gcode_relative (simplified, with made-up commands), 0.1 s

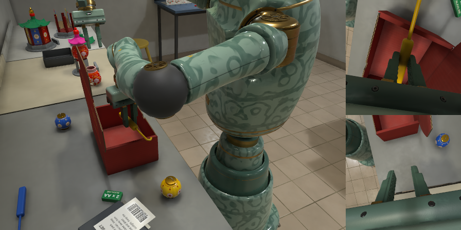R 556 -186 271, -13 40 -91, 95 33 1, 30. L 419 144 141, 3 1 -100, 87 50 3, 17. Base. Camera 342 813 599, -7 -83 -55, -100 8 0

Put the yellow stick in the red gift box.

T2 G91 G1 X8.5 Y-23.0 Z-2.2 A-0.2 B0.6 C0.4 S7.0
